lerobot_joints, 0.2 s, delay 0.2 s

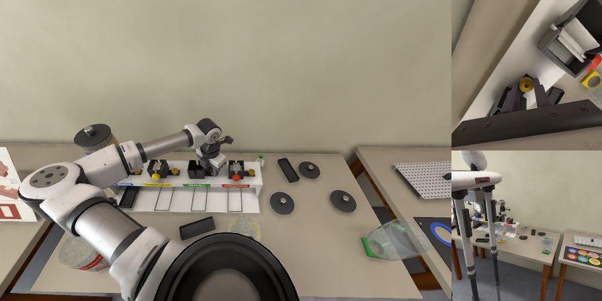R joints -68 92 100 121 94 80 -14, 650 58 151, 1 -1 -100, -63 -78 0, 27. Torso joints 668. Base. Head 1 49. Camera 248 1 737, 66 1 -75, 1 -100 0
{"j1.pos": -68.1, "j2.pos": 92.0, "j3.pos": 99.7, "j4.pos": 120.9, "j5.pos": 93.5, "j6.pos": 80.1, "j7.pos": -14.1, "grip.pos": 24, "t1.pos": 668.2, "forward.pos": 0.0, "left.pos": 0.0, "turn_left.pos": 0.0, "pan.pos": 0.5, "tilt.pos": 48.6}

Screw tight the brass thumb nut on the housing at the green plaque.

{"j1.pos": -68.0, "j2.pos": 94.1, "j3.pos": 99.5, "j4.pos": 121.3, "j5.pos": 91.7, "j6.pos": 79.3, "j7.pos": 40.4, "grip.pos": 15, "t1.pos": 659.2, "forward.pos": 0.0, "left.pos": 0.0, "turn_left.pos": 0.0, "pan.pos": 0.6, "tilt.pos": 48.6}
